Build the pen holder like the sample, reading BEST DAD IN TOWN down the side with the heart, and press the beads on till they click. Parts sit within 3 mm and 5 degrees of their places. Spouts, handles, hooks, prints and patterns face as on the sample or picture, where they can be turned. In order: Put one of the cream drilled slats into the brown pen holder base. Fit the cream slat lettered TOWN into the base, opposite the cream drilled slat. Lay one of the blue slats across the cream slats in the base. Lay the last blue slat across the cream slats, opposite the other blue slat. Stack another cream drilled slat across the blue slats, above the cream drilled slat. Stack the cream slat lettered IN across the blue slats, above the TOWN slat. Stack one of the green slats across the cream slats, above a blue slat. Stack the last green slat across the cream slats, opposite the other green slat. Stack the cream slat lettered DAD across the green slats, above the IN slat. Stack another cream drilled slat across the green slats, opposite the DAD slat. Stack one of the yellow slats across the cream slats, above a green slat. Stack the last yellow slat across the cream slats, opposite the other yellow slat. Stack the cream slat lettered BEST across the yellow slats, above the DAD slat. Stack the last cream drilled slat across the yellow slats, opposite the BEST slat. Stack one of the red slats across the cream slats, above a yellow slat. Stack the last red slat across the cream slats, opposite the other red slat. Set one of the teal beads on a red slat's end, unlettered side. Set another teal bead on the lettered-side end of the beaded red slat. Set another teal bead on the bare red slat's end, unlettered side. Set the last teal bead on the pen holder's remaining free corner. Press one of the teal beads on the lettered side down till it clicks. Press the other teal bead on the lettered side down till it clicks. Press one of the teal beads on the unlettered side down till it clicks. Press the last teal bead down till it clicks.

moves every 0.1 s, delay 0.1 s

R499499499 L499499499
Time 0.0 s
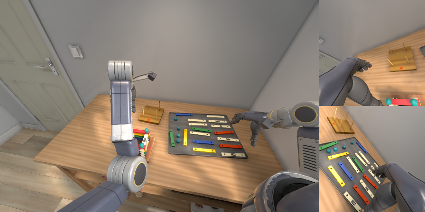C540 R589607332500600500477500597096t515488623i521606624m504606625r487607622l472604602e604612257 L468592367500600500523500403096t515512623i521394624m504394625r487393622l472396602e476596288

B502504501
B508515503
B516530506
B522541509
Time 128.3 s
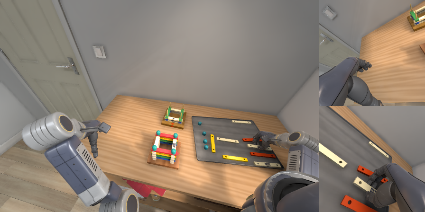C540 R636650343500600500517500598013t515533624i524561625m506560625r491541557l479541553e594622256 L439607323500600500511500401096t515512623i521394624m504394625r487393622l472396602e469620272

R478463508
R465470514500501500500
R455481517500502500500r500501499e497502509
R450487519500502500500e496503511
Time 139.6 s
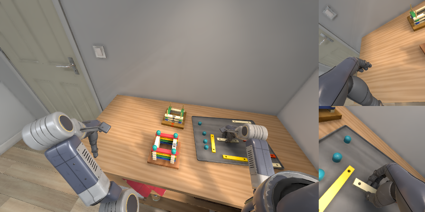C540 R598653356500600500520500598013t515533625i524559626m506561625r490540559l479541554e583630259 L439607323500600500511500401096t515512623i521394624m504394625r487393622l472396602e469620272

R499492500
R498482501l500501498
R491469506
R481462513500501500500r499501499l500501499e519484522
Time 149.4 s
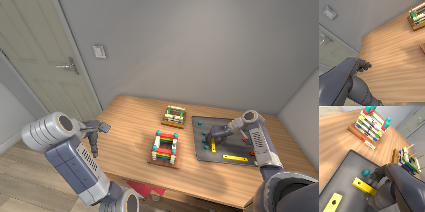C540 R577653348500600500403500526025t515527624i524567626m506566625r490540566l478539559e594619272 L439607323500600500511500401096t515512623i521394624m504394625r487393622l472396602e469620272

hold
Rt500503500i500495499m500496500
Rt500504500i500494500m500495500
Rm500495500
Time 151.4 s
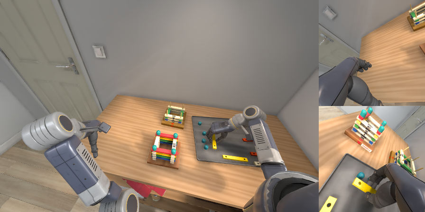C540 R574641351500600500403500526013t515532624i523559625m506559625r490541557l478541552e596615277 L439607323500600500511500401096t515512623i521394624m504394625r487393622l472396602e469620272

R472472532e499480534
R468476536r499501499l500501499e493480537
R468477536501501501500e490479537
R468478535e488478536
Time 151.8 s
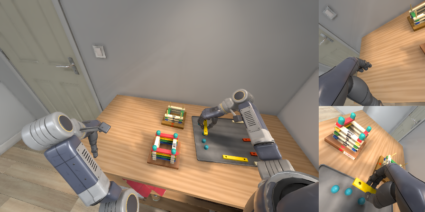C540 R562631367500600499404500527013t515532624i523559625m506559625r490542556l478542551e595606292 L439607323500600500511500401096t515512623i521394624m504394625r487393622l472396602e469620272

R469478535501501500500
R468479536
R467482537501501500500
R467486537501502500500
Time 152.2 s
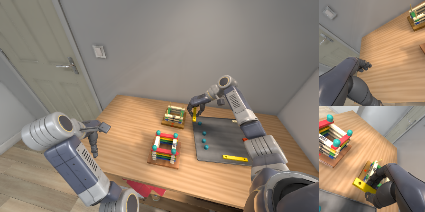C540 R548622383500600500404500529013t515532624i523559625m506559625r490542556l478542551e586595308 L439607323500600500511500401096t515512623i521394624m504394625r487393622l472396602e469620272

R469490535
R476495526
R484498516t501519493r500501500
R493500507
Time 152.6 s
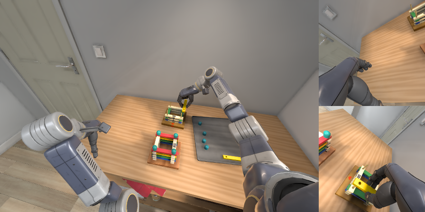C540 R538620395500600499405500530013t515532624i523559625m506559625r490542556l478542551e576586318 L439607323500600500511500401096t515512623i521394624m504394625r487393622l472396602e469620271

hold
hold
hold
R499505498500501500500
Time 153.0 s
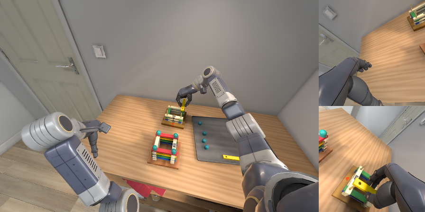C540 R538620396500600500405500530013t515532624i523559625m506559625r490543556l478542551e575586318 L439607323500600500511500401096t515512623i521394624m504394625r487393622l472396602e469620272

R498510498
R499511498500501500500
R500509499
R500507499
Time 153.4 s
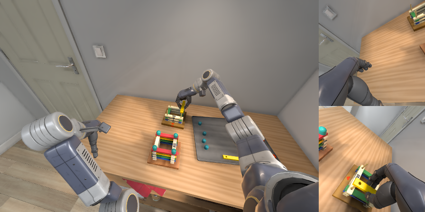C540 R537624396500600500405500531013t515532624i523559625m506559625r490543556l478542551e575588317 L439607323500600500511500401096t515512623i521394624m504394625r487393622l472396602e469620272

R499506498
R499505498
R499505498e501498500
Re501497501
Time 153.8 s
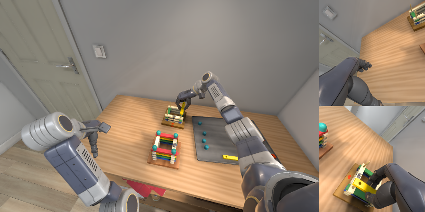C540 R537628396500600500405500531013t515532624i523559625m506560625r490543556l478542551e575589317 L439607323500600500511500401096t515512623i521394624m504394625r487393622l472396602e469620271

hold
hold
hold
hold
R500504499
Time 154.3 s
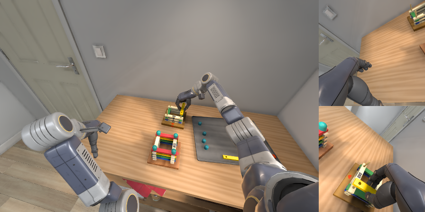C540 R537628396500600500405500531013t515532624i523559625m506560625r490543556l478542551e575589317 L439607323500600500511500401096t515512623i521394624m504394625r487393622l472396602e469620271

R500510499
R499516498
R499518498
R499515498
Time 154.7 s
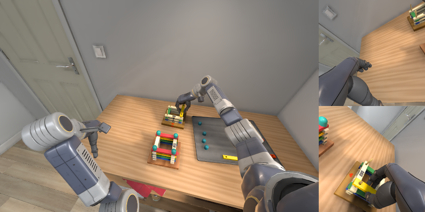C540 R537634396500600500405500531013t515532624i523559625m506560625r490543556l478542551e574592316 L439607323500600500511500401096t515512623i521394624m504394625r487393622l472396602e469620271

R499508499t501515496i499492498m500493497
Rt500505499i500497499m500497499
R500500498t500499500i500501500m500501500
Rt500498500i500503500m500502500
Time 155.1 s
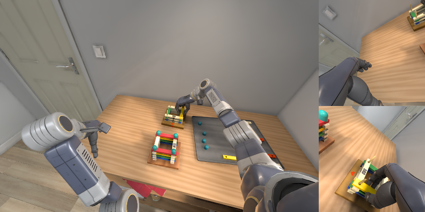C540 R537637396500600500405500531015t515530624i524560626m506560625r490543556l478542551e574593316 L439607323500600500511500401096t515512623i521394624m504394625r487393622l472396602e469620271

Rt500497500i500503500m500503500
Rt500497500i500504500m500504500
R499499499t500499500
Ri500503500m500503500r500498504l501498503
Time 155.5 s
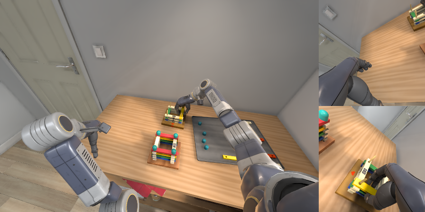C540 R537637396500600500405500531023t515527624i524564626m506564625r490543556l478542551e574593316 L439607323500600500511500401096t515512623i521394624m504394625r487393622l472396602e469620271

Rr500499504l501497505
Rr500498507l500499503
Rr500500504l500499505
Rr500501503
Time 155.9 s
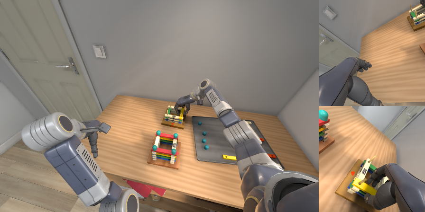C540 R537637396500600500405500531024t515528624i524566626m506566625r490541563l478540556e574593316 L439607323500600500511500401096t515512623i521394624m504394625r487393622l472396602e469620271

Rr500500502l501499504
R499497498r500499503
R499490498
R501481498
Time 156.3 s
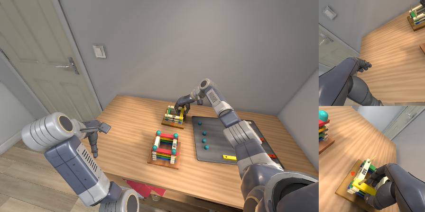C540 R537635396500600500405500531024t515528624i524566626m506566625r490540566l479539560e574592316 L439607323500600500511500401096t515512623i521394624m504394625r487393622l472396602e469620271

R505469493500504499500
R510462486500508499500
R518473477500513500500
R524489470500517500500e532520471
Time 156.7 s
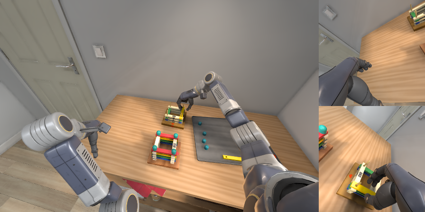C540 R542622391500600500409500542024t515528624i524566626m506566625r490540566l479539560e582594311 L439607323500600500511500401096t515512623i521394624m504394625r487393622l472396602e469620271

R526501467500519500500e530525465
R525506467500519500500e523526463
R525509468500518501500
R525510468500518500500
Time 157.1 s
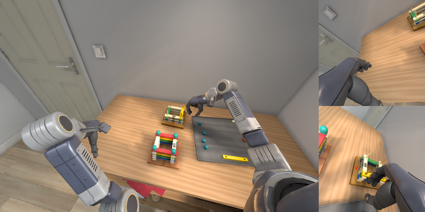C540 R553625377500600501425499566024t515528624i524566626m506566625r490540566l479539560e593605294 L439607323500600500511500401096t515512623i521394624m504394625r487393622l472396602e469620272

R525512468499519500500
R525513468499519500500
R526514468500519500500
R526514468500519500500e496522461
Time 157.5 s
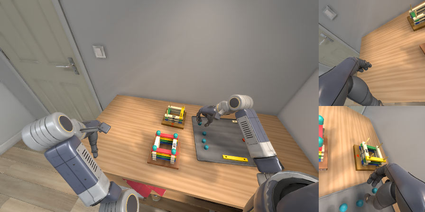C540 R565631363500600501447499585024t515528624i524566626m506566625r490540566l479539560e594617277 L439607323500600500511500401096t515512623i521394624m504394625r487393622l472396602e469620272

R525513468499518500500
R526513468499518499500
R526514468499519499500
R525514468500519500500
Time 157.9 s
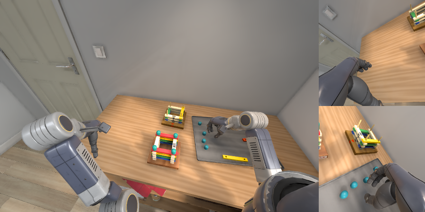C540 R576637350500600500473500596024t515528624i524566626m506566625r490540566l479539560e587627260 L439607323500600500511500401096t515512623i521394624m504394625r487393622l472396602e469620272

R525513469500518500500e462523475
R526512469500518500500e451523485
R526513469499518499500e448519490
R524513469499518499500e453513493
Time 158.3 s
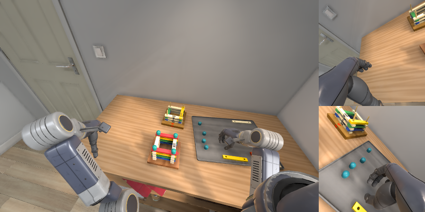C540 R588643336500600501501499600024t515528624i524566626m506566625r490540566l479539560e567636252 L439607323500600500511500401096t515512623i521394624m504394625r487393622l472396602e469620272

R519510476499514499500e465508496
R513507484499509500500e479504499
R506504492500504500500e491502500
Re497501500
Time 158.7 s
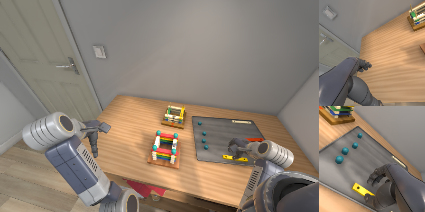C540 R594646329499600500517500599024t515528624i524566626m506566625r490540566l479539560e556639251 L439607323500600500511500401096t515512623i521394624m504394625r487393622l472396602e469620272

R500499499
hold
hold
R499503499
R499508499
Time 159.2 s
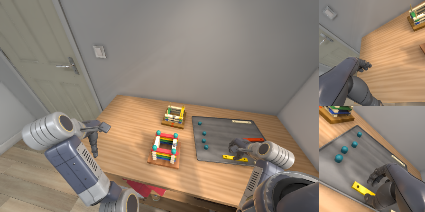C540 R594646329500600500516500599024t515528624i524566626m506566625r490540566l479539560e555639251 L439607323500600500511500401096t515512623i521394624m504394625r487393622l472396602e469620272

R500512499
R500512499
R500510499
R499508499
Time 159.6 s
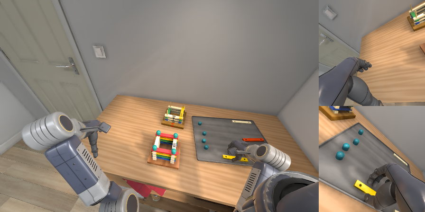C540 R594651329500600500516500599024t515528624i524566626m506566625r490540566l479539560e552639250 L439607323500600500511500401096t515512623i521394624m504394625r487393622l472396602e469620272

R499504499
hold
R500500499t501504500i500495500m500496500
Rt501505500m500495500
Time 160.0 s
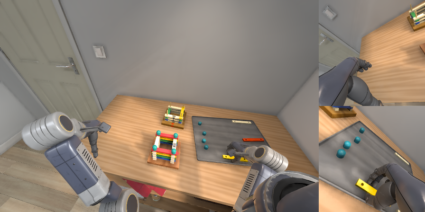C540 R594653329500600500516500599023t514528624i524566626m506566625r490540566l479539560e551639250 L439607323500600500511500401096t515512623i521394624m504394625r487393622l472396602e469620272

Ri500494500m500495500
Rt500505500i500495500m500495500
Rt500504499i499498499m500498499
Rt501512497i499495498m500496498r500500498l500501498
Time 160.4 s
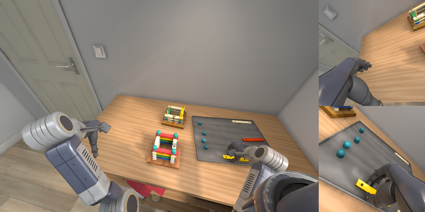C540 R594653329500600500516500599016t515530625i524560626m506561626r490540566l479539560e551639250 L439607323500600500511500401096t515512623i521394624m504394625r487393622l472396602e469620272

Rt502519494i498492497m500493496r500500497l501500497
Rt502520493i499491497m500492496r500500497l501500497
Rt502520493i498489497m499490496r500500497l501501497
Rr500500497l501500497
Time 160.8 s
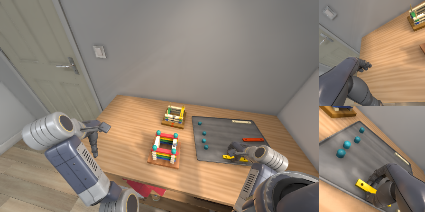C540 R594653329500600500516500599013t515533624i524560625m506561625r490540563l479539557e551639250 L439607323500600500511500401096t515512623i521394624m504394625r487393622l472396602e469620272

Ri498489496r500500497l500500498
Rr500500497l500500498
hold
R500499499m500491496r500501497l500501498
R500492499
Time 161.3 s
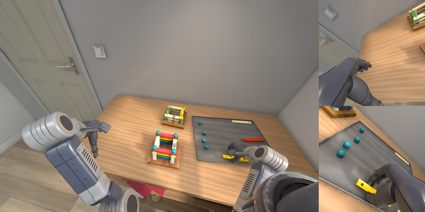C540 R594653329500600500516500599013t515532624i523560625m505560625r490540559l479540553e551639250 L439607323500600500511500401096t515512623i521394624m504394625r487393622l472396602e469620272

R498482500
R491470507500496500500r500501499l500501499
R482464515500491500500e535495516
R473470523500486500500e534493520
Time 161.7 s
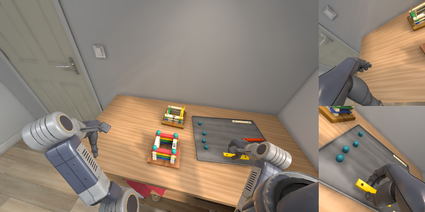C540 R591644331500600500512500599013t515532624i523560625m506560625r490541557l478541551e561638254 L439607323500600500511500401096t515512623i521394624m504394625r487393622l472396602e469620272

R466480529500483500500r499501499e531491521
R463485532500481500500
R462486533500481500500
R463487532500481500500
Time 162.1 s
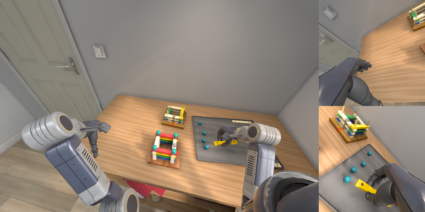C540 R577635344500600500486501599013t515532624i523560625m506560625r490542556l478541551e574633264 L439607323500600500511500401096t515512623i521394624m504394625r487393622l472396602e469620272

R463487532501481500500
R463486532501481501500
R463486532501481501500
R463486532501481500500
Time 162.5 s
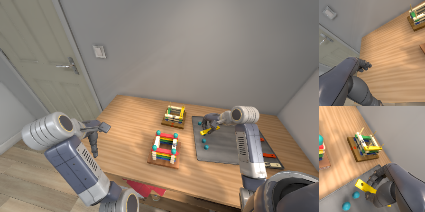C540 R561630359500600499459501591013t515532624i523560625m506560625r490542556l478541551e581625280 L439607323500600500511500401096t515512623i521394624m504394625r487393622l472396602e469620272

R463486532501481500500
R463486532501481501500
R463487532501481501500e496471539
R463487532501481500500
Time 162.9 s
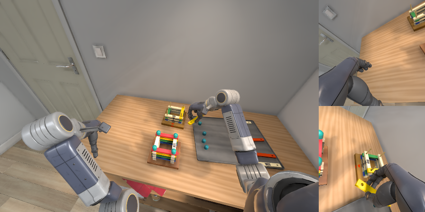C540 R545624374500600500434500575013t515532624i523560625m506560625r490542556l478541551e581613297 L439607323500600500511500401096t515512623i521394624m504394625r487393622l472396602e469620272

R463488532501481500500
R463491532500481500500
R464494532500482500500
R465497530501482500500
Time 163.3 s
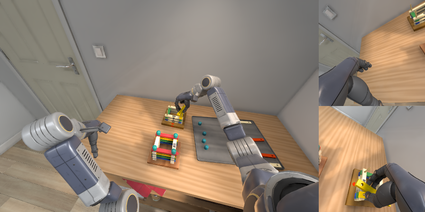C540 R529620389501600499415501553013t515532624i523560625m506560625r490542556l478541551e572599314 L439607323500600500511500401096t515512623i521394624m504394625r487393622l472396602e469620271

R467499528501483500500
R474500522501487501500
R483500514501491500500
R493500506501496500500
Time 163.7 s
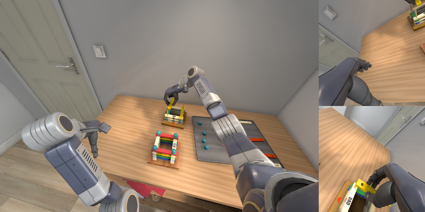C540 R517620400500600499405500533013t515532624i523560625m506560625r490542556l478541551e559585323 L439607323500600500511500401096t515512623i521394624m504394625r487393622l472396602e469620271

R498499501
hold
hold
R500506498500499500500
